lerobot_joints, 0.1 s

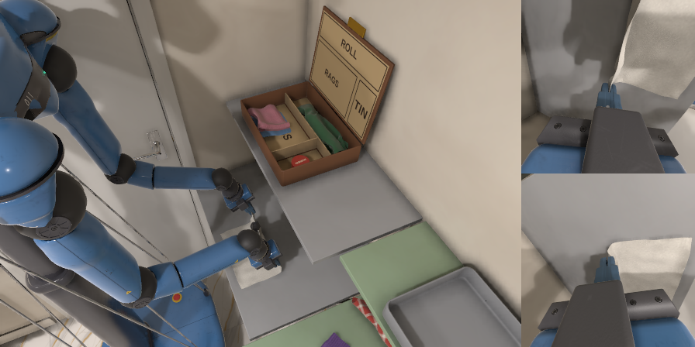R joints -11 -1 83 0 -59 101, 496 -140 89, 37 6 -93, -93 2 -37, 2. L joints -18 0 81 -4 -59 -69, 494 92 88, 37 -7 -93, -93 -3 -37, 2. Torso joints 839. Base. Camera 303 -669 1196, 20 63 -75, 93 -36 -5
{"right_j1.pos": -10.5, "right_j2.pos": -1.1, "right_j3.pos": 82.5, "right_j4.pos": -0.4, "right_j5.pos": -59.3, "right_j6.pos": 101.2, "right_grip.pos": 2, "left_j1.pos": -18.2, "left_j2.pos": 0.4, "left_j3.pos": 80.6, "left_j4.pos": -3.6, "left_j5.pos": -59.0, "left_j6.pos": -69.3, "left_grip.pos": 2, "t1.pos": 839.2, "forward.pos": 0.0, "left.pos": 0.0, "turn_left.pos": 0.0}

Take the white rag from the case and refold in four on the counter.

{"right_j1.pos": -11.2, "right_j2.pos": -4.9, "right_j3.pos": 86.0, "right_j4.pos": -1.0, "right_j5.pos": -57.6, "right_j6.pos": 102.0, "right_grip.pos": 0, "left_j1.pos": -19.8, "left_j2.pos": -3.1, "left_j3.pos": 83.8, "left_j4.pos": -5.0, "left_j5.pos": -57.3, "left_j6.pos": -67.3, "left_grip.pos": 0, "t1.pos": 839.2, "forward.pos": 0.0, "left.pos": -0.1, "turn_left.pos": 0.0}
